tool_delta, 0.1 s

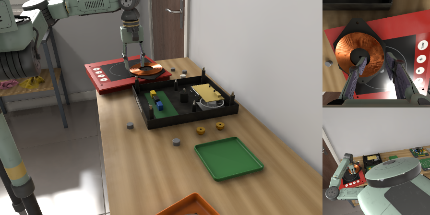R -122 368 1023, 0 100 0, -96 0 -26, 52. Base. Camera 441, -2 50 87, 100 3 0

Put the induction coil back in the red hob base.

R500501503 B500500500
